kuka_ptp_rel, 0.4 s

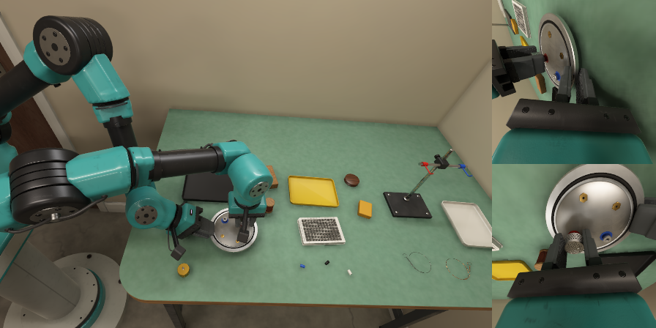R joints -24 74 42 -19 73 114, 800 48 46, 0 1 -100, -99 -11 0, 29. L joints -13 52 115 -142 47 57, 699 20 22, 79 7 -60, -60 -6 -80, 12. Camera 758 -343 708, 5 67 -74, 100 3 9

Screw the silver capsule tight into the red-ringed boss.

R: PTP_REL {A1 -0.01, A2 0.22, A3 -0.49, A4 0.15, A5 0.36, A6 -18.82}
R: GRIP(44.0)
L: GRIP(9.0)
